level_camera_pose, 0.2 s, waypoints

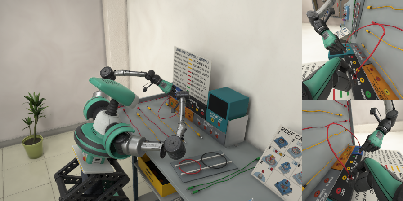R 245 756 1502, 64 68 35, -49 0 87, 2, tips 13 35 124, 16 59 126, 7 45 62, -10 43 56, -22 42 51. L 159 756 1658, 65 68 35, -47 0 88, 1, tips 13 -36 124, 16 -59 126, 6 -45 62, -10 -43 56, -22 -42 51. Base. Camera 948, 0 43 90, 100 0 0
R561689625564568535451500587002t500500500i500500500m500500500r500500500l500500500 L540689664565568535453500588001t500500500i500500500m500500500r500500500l500500500 B500500500

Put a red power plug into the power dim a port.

R564712625564568535451501587000t502510497i502489497 L542712664565568535453500588001t502490497i502509497l501501501
